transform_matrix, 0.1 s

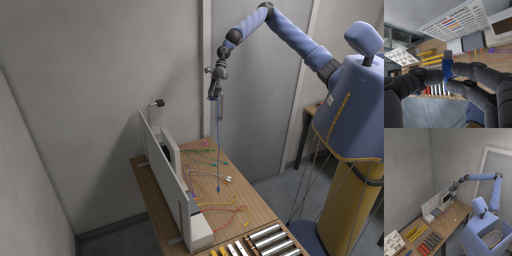R 782 -107 677, 28 58 -77, 11 -81 -57, 6, tips 0 -18 161, 15 14 160, -15 7 162. Base. Camera 974 1208 1389, -4 -83 -56, -100 7 -3
matrix: 0.955 0.107 0.277 0.782 -0.075 -0.814 0.576 -0.107 0.287 -0.571 -0.769 0.677; gripper: 0.006; thumb: 0.000 -0.018 0.161; index: 0.015 0.014 0.160; middle: -0.015 0.007 0.162
base: 0.000 0.000 0.000

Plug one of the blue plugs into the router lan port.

matrix: 0.956 0.105 0.274 0.781 -0.071 -0.825 0.561 -0.108 0.285 -0.556 -0.781 0.650; gripper: 0.000; thumb: 0.000 -0.001 0.150; index: 0.015 0.003 0.154; middle: -0.015 -0.007 0.153
